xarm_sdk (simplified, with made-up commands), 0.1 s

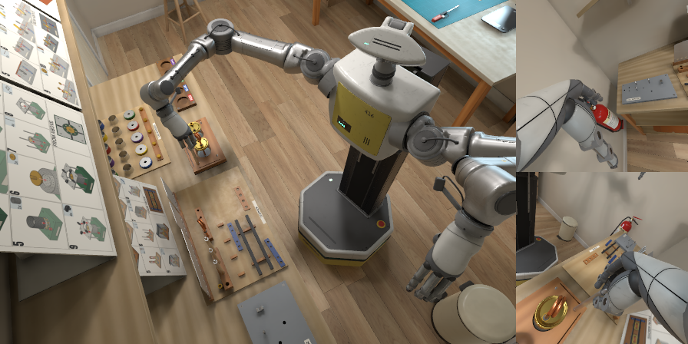R 582 -428 1034, 0 0 -100, 0 100 0, 16, tips 16 35 134, 26 66 135, 6 67 135, -11 43 71. L 425 439 1286, 0 0 -100, -97 -26 0, 104, tips 9 10 133, 25 -112 135, 6 -113 136, -11 -113 131. Base. Camera 795 396 2061, -27 -44 -85, -77 63 -8
right.set_servo_cartesian([581.8, -428.0, 1033.9, 179.9, -0.2, 179.9])
right.set_gripper_position(129)
right.move_thumb(15.9, 34.6, 134.0)
right.move_index(26.0, 66.1, 135.4)
right.move_middle(6.2, 67.0, 135.4)
right.move_ring(-10.6, 43.4, 71.0)
left.set_servo_cartesian([424.5, 439.5, 1286.0, 179.9, 0.0, -74.9])
left.set_gripper_position(850)
left.move_thumb(8.7, 10.3, 133.0)
left.move_index(25.4, -112.0, 135.0)
left.move_middle(6.3, -113.1, 135.5)
left.move_ring(-11.4, -113.1, 131.2)
base.move(0.0, 0.0, 0.0)

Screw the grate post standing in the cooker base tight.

right.set_servo_cartesian([583.1, -428.5, 1033.9, 180.4, -0.1, 178.9])
right.set_gripper_position(94)
right.move_thumb(16.4, 37.1, 134.0)
right.move_index(26.0, 62.6, 135.4)
right.move_middle(7.2, 63.5, 135.4)
right.move_ring(-10.6, 43.4, 71.1)
left.set_servo_cartesian([424.8, 439.4, 1286.0, 179.9, -0.1, -74.9])
left.set_gripper_position(849)
left.move_thumb(9.2, 9.6, 133.8)
left.move_index(25.3, -111.7, 134.8)
left.move_middle(6.9, -112.4, 134.7)
left.move_ring(-11.4, -113.3, 131.1)
